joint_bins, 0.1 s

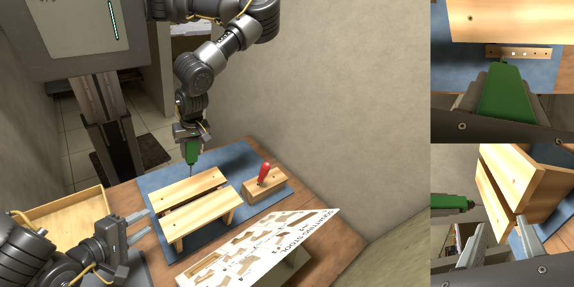R joints 68 18 -99 49 -41 56 -85, 563 -53 189, -28 86 -43, 46 -27 -84, 41. L joints 97 21 -120 117 -62 -7 -14, 435 165 227, 0 0 -100, -28 -96 0, 42. Torso joints 913. Base. Camera 850 -86 723, -56 48 -68, 58 81 9

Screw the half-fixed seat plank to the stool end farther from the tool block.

120 130 136 127 129 132 134 94 128 128 128 128 128 128 128 74 128 128 128 128
